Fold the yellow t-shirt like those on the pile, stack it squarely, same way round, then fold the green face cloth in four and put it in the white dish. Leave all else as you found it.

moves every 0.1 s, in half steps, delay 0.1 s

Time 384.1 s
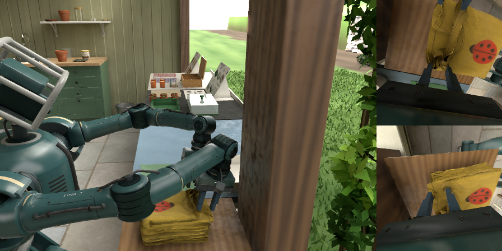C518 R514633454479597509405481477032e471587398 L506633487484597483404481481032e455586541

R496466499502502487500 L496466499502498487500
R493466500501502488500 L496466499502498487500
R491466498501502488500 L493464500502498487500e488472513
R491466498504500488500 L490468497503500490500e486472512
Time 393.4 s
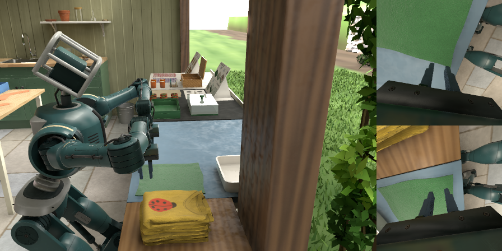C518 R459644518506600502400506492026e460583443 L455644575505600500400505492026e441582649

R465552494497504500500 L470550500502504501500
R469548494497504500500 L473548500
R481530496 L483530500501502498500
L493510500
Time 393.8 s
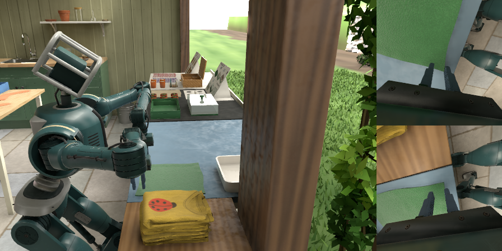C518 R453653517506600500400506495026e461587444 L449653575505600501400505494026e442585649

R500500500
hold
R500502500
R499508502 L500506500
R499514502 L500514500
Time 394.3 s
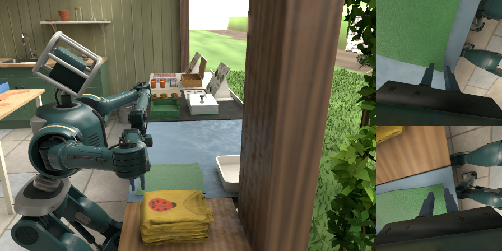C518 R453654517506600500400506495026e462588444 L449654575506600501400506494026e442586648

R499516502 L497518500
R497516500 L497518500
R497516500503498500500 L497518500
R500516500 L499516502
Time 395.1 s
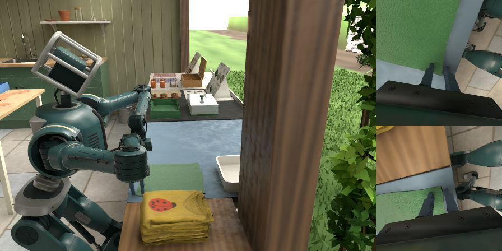C518 R452658518507600501400507494026e462591444 L448659575507600500400507494022e443589648

R506508499 L502506501
R507508500500500500488 L504506501500500503494
R503508500500500503500
R503508500500500503493 L506506502500500500495
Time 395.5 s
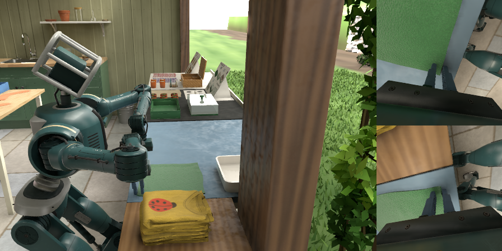C518 R453658518508600501400508494016e462591444 L449659575506600500400506494015e443589648

R504508501
R507508500499500502496 L507506500499498502495
R507508500 L509506502
R507510498 L509508502502500501500
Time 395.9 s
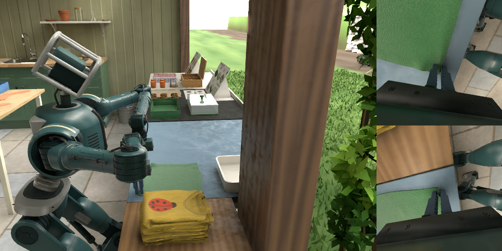C518 R454658518506600501400507494007e462591444 L450658575506600500400506494008e442589649

hold
R506510499
hold
hold
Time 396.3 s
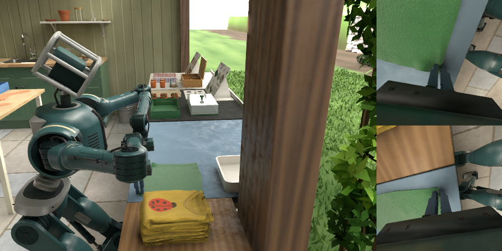C518 R454658518506600501400506494007e462591444 L450658575506600500400506494008e443589648

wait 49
R511488498e497486500 L509486502499500502500
R518468499e494476498 L516466502500500503500
R522456501500500503495e492474494 L520456503500500503495
R519456502 L520456500499500504500
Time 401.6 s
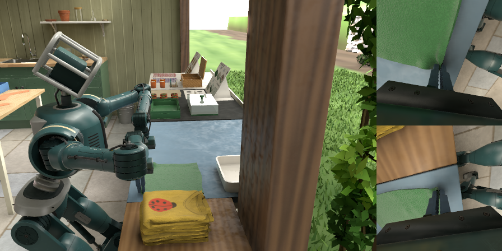C518 R456655518506600500400506494005e462588444 L452655575505600500400505494006e442587649

R512472501 L514472501
hold
R503500500
L500500500
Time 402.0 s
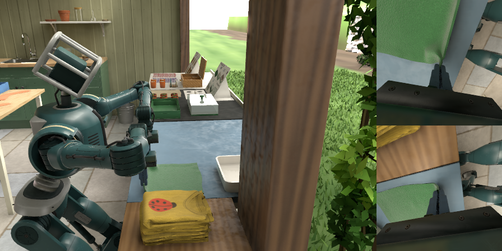C518 R459649518505600501400505494002e461585443 L455649575503600500400503494003e441585649

hold
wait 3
R500502500 L502502501
hold
R500502500
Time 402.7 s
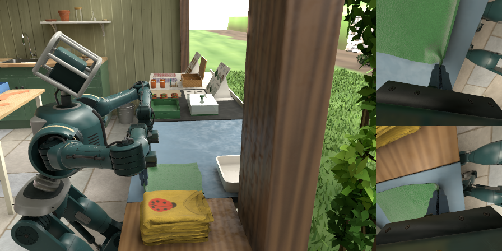C518 R459649518505600501400505494002e461585443 L455649575503600500400503494003e441585649

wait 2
R512482501499500502500 L512482501500500503500
R524464501 L523464502501500506500e498478496
R530458500500500503500 L529458502501500506500
R532460501499500504500 L532460501500500507500
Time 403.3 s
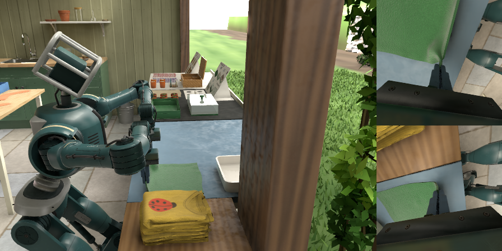C518 R461645518504600500400504494002e460584443 L458645576501600500400501494003e441583649

R536462502499500504500 L536464502500500507500
R538466503499500504500 L539466502500500507500
R539470502 L539470502500500507500
R540474503500500503500 L542474501500500507500
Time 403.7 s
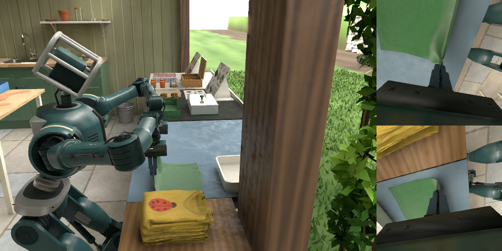C518 R469637519501600500400501494002e460581444 L465637576496600499400496494003e442580647

R542478504499500504500 L543480502500500510500
R543482502499500504500 L543482502500500510500
R546488502499500504500 L544486501500500507500
R543492502499500504500 L544490501500500507500e517498478
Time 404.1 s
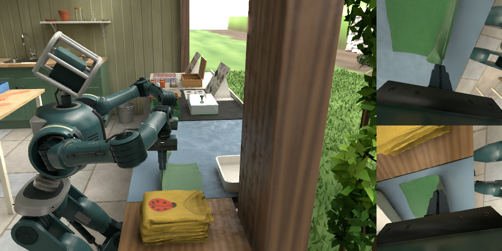C518 R479632519497600500400497494002e462580447 L476632577488599499401488494003e446580642

R545496504501500506500 L546496502500500510500e518496473
R545500504 L546502502500500510500
R546506502500500503500 L546506502500500507500
R543508502499500504500e510502520 L543508502500500507500
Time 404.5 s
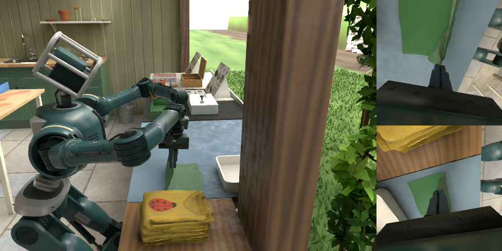C518 R488631520494600500400494494002e463581450 L484631577482598499402482495003e449579637

R543514502e510502523 L542514501500500507500
R542518504500500503500 L542518501500500507500
R540524503499500504500 L542524501500498507500
R539526502499500504500 L539526502500498507500
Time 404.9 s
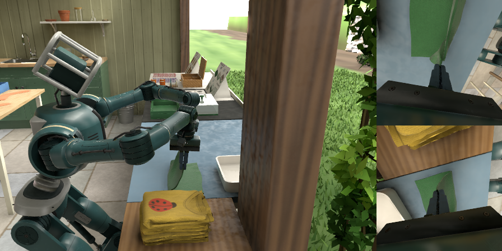C518 R498635520491600500401491494002e466583456 L495634577476597498403475495003e455583629

R536528502 L536530502500500507500
R533532502500500503500 L534532501500500507500
R532536501 L532536501501500506500
R529540502500500503500 L529538502501500506500
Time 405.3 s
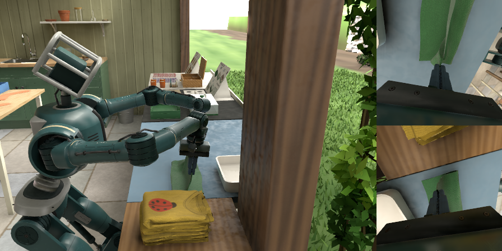C518 R505640521488599499401488494002e468586460 L502640578470596498405470494003e458587623

R526540502 L526542502499500504500
R523542502500500503500 L524542501499500504500
R520544503 L520544500
R517542500 L516542499500500503500e508520473
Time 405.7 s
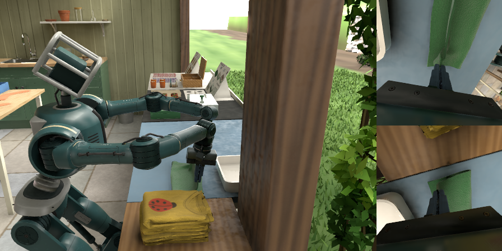C518 R511649521486599500401486494002e470591464 L507649578467594498406467495003e461593616

R510526500 L510526500e504506481
L504508501e503504492
Le499502502
hold
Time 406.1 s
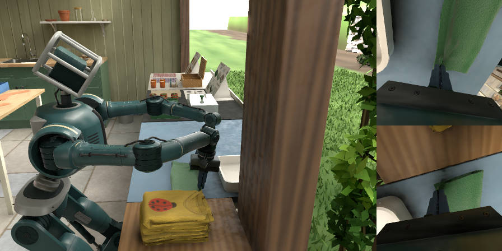C518 R513655521486599500401486494002e471594466 L510655578466594498406465495003e462596612

hold
hold
hold
R500500500499500502500
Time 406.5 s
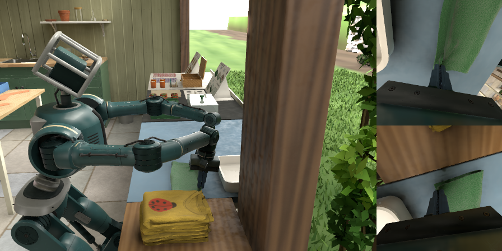C518 R513655521486599500401486494002e471594466 L510655578466594498406466495003e462596613

L498498499
hold
hold
hold
R494502501 L497502500
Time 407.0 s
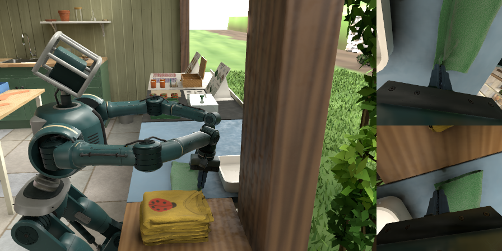C518 R513655521485599499401485494002e471594466 L510655578466594498406466495003e462596613

R489502502500500500519 L494504501500500500519
R491502498 L494502501
R497498498 L499498502
R500494500 L502494501
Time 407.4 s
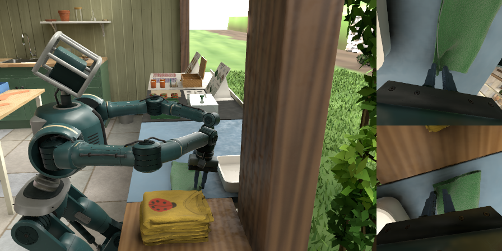C518 R512655521486599499401486494021e470594465 L509655578466594498406466495020e461596614

R500490500500500500518 L503490500500498500514
R500484500 L502482501500494497500
R498474499 L502472501501488496500
R498464499 L502464504500484493500
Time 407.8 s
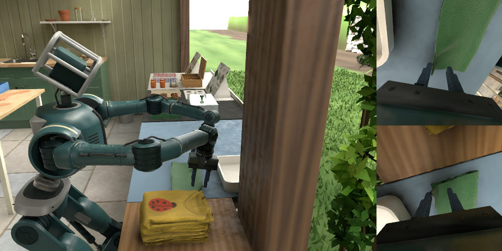C518 R512652521486599499401486494039e470593465 L509652579467594497406467492036e461595615

R498460496500500500520 L502464507500482493500
R493458492501500498500 L500472507502478494500
R487456488501500496500 L498482506504472495500
R479454482500500493500 L495486504504468495500e488482526
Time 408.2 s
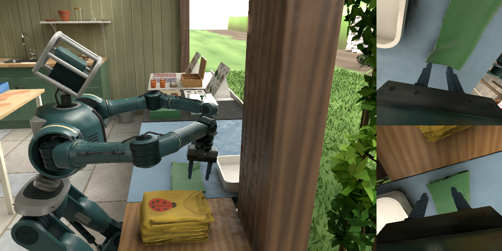C518 R510642519487599500401487494059e469588462 L509645580473596493408472474036e459590621

R472450474500498493500 L494486505504468495500
R462448467499498494500 L491488506502468497500
R456448462499500494500 L490488507504468495500
R453450460501500496500e466470442 L487490508504468495500
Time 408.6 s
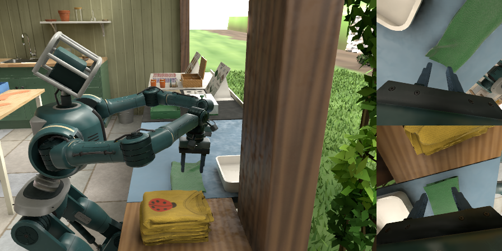C518 R502631513493600500400493493059e464582451 L508642581479597490416476451036e456587627

R453454460501498496500 L486490505504470495500
R469472474 L492494501501482498500
L499498502500494500500
R500500500 L502502501
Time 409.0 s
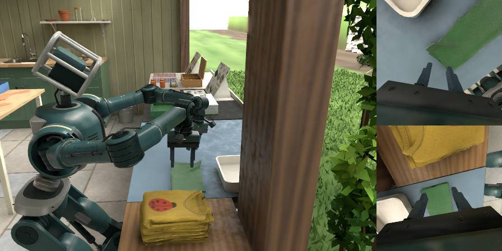C518 R496624507496600500400496492059e459579444 L506641581482598488423479439036e454586631

R500500500500500500500
R500500500
R497498498 L498500499500498500500
R479484482500500497500 L493496502503486500500
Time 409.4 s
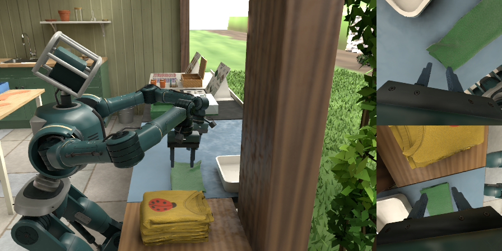C518 R496624507495600500400495492059e459579444 L506641582482598488424479439036e454586631

R460468463499500494500 L489492504505474496500
R454466455500500493500 L485492504505470494500
R454472455501498496500 L485494504502468494500
R457480458 L486496505504468495500e484486521
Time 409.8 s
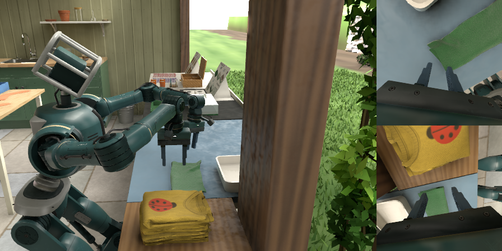C518 R488619500500600500400500492059e454577436 L503640582487599488436483425036e452584634

R460484460500500500500 L488496503504468495500e485482516
R461486458 L487496500504468495500
R461486458 L487500500502468497500
R462488457 L491504498502468497500
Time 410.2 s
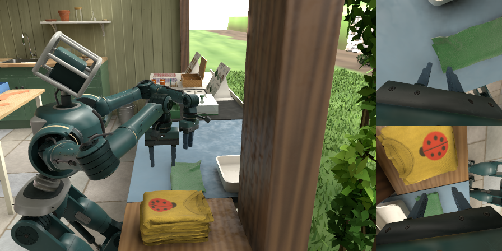C518 R478615489500600500400500492059e443579425 L500639583494599489458487410036e448581640

R461488456 L492510497503468500500
R462490454 L491518496503468500500
R462492454 L492526494503470500500
R462492454 L492534491501470498500
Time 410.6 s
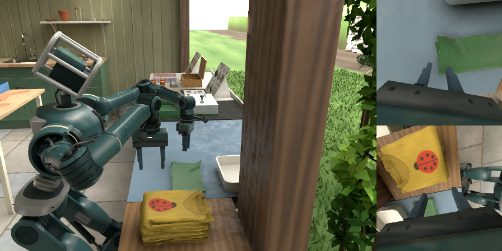C518 R471613481500600501400500492059e437580419 L499642582497599490477489403036e447581640

R463494452 L491538488500468500500
R462496451 L493542490502468501500e505508496
R465498454 L493540490503472500500e505502494
R479500472 L496526495501482498500
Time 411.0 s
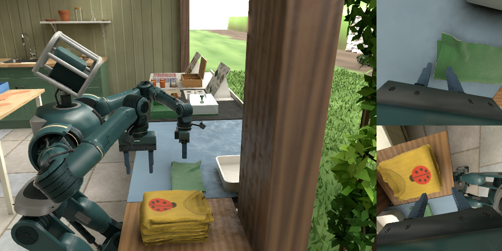C518 R461611469500600501400500492059e423586411 L497651579500600491503491400036e448583640

L500508497
R500500500
L500500500
hold
hold
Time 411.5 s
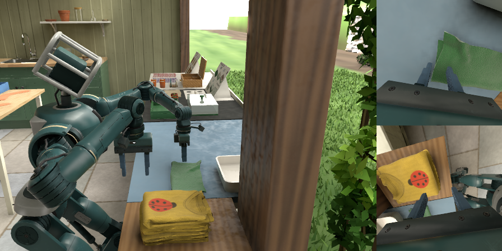C518 R460611468500600500400500492059e422586411 L497652579501600491506491401036e448583640

L527500500502500501492
L553498500504500501500
L557500498504500501500
L550500500506500499500
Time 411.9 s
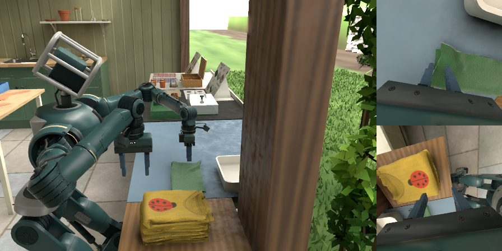C518 R461611468500600500400500492059e422586411 L504652579500600493506493400028e451584637

L544500501506500499500
L537500500
L530510500503500500500
L524520501
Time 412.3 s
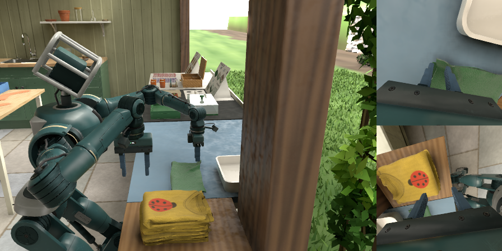C518 R461611468500600500400500492059e422586411 L513652579500600496506496400028e455586629

L513524500
L504522501e502506497
L500522500e501504498
L500520500e501504498
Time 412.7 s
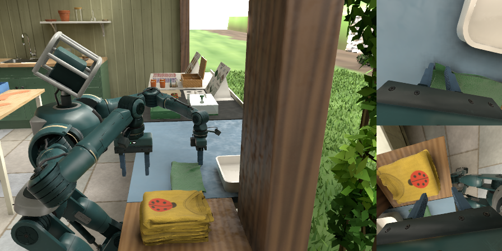C518 R461611468500600500400500492059e422586411 L515658580500600496506496400028e457588626

L500514500
L500508500500500500495
L500506497
L500506497500500500493
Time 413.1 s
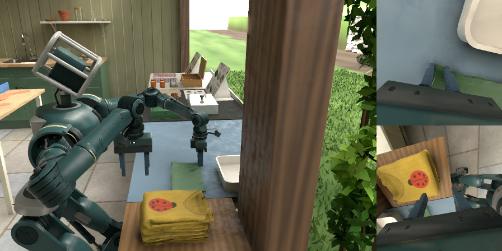C518 R460611468500600500400500492059e422586411 L515659579500600496506496400023e457589626

L500506497
L500508497502500501496
L499508494
L498508496502500501495
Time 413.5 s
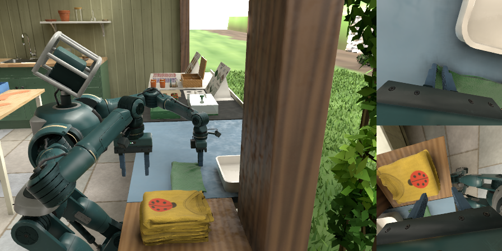C518 R460611468500600500400500492059e422586411 L515659578500600496506496400015e457589626

L499508494
L500508497500500500496
L499508494
L498510496500500500495
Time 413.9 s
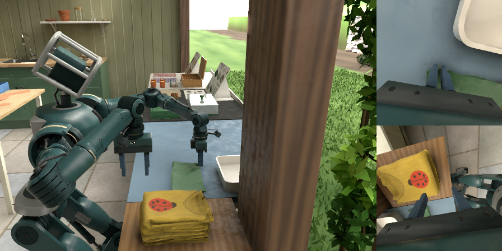C518 R460611468500600500400500492059e422586411 L515659577500600496506496400009e457589625

L500510497502500501495
hold
L498510499
hold
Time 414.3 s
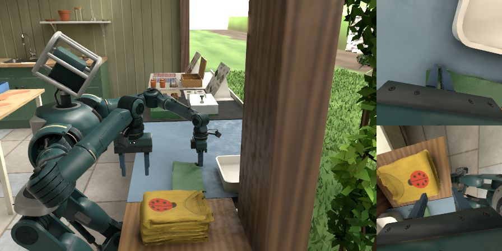C518 R460611468500600500400500492059e422586411 L515659577500600496506496400008e458589624

hold
L497488500
L494468501
L492458501
L488458503
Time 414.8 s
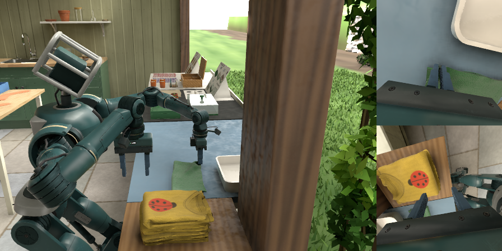C518 R461611468500600500400500492059e422586411 L514653577500600496506496400006e457586626

L482460504
L474462501
L463464500e483472522
L454468498e478468526
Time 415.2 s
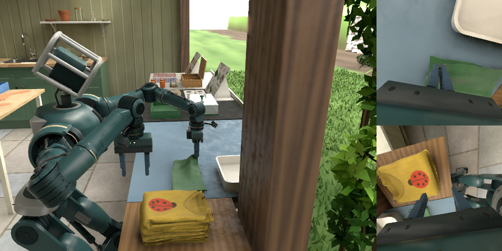C518 R461611468500600500400500492059e422586411 L510646577500600496506496400006e455583628

L453472500e478474526
L456476499
L464480501
L474488501
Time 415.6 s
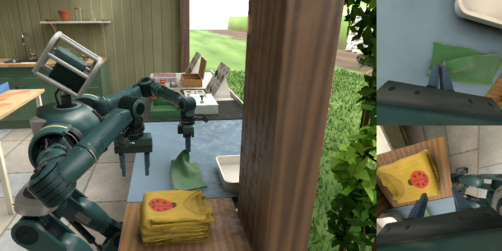C518 R460611468500600500400500492059e422586411 L499639577500600496506496400006e450577635

L492500501
R500500500 L506512502
L518524503
L522530504
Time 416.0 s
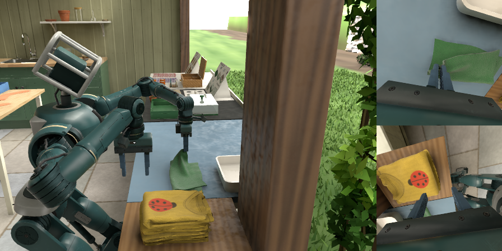C518 R460611468500600500400500492059e422586411 L500641577500600496506496400006e450578635

L523534502
L523534502
L520530503
L518528503
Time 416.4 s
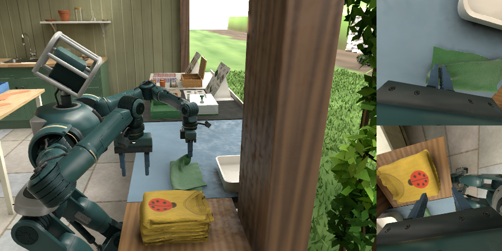C518 R460611468500600500400500492059e422586411 L504648578500600496506496400006e452581633

L516528502
L517528500
L516526502
L513526502
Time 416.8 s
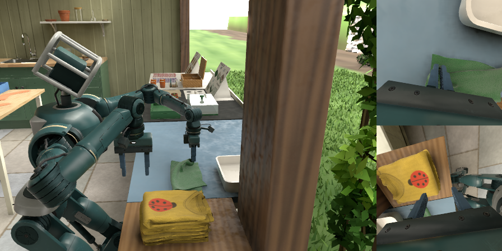C518 R461611468500600500400500492059e422586411 L508654579500600496506496400006e454586631

L509516502
hold
hold
hold
R530502527502496501462 L500500500498500499500
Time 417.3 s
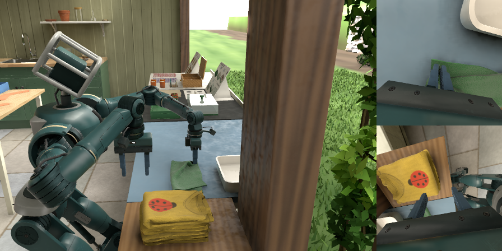C518 R460611468500600500400500492059e422586411 L509656579500600496506496400006e455587630

R558502556502494501500e562468534 L500500500496500499500
R569506569502492501500 L502502501494500501500
R567508565502492501500 L500500500496500499500
R563512562503492502500 L501498498496500499500
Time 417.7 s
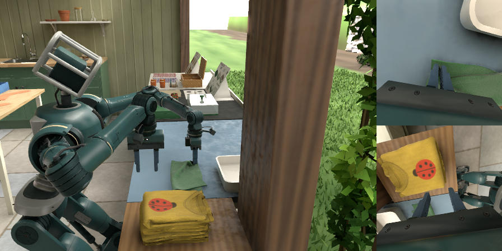C518 R470612478499600501401499488041e433581417 L509656579500600494506494400006e454587631

R562514561503494502500 L500500500496500499500
R558518559504494501500 L500500500494500501500
R557520558504492501500 L500500500494500501500
R554520555503492502500e546494552 L500500500496500499500
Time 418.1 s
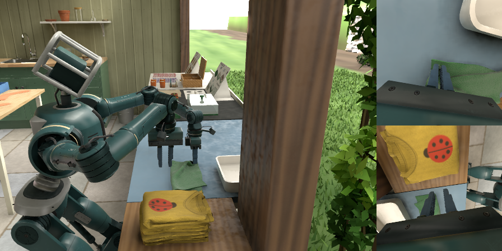C518 R485616492496600504402497482021e449579430 L509656579500599490506490401006e454588633

R551522556502492501500e543494552 L500500500496500499500e496496505
R548522553503492500500 L500500500496500499500
R544526551504492501500 L500500500496500499500
R543526550503492502500 L500500500494500501500
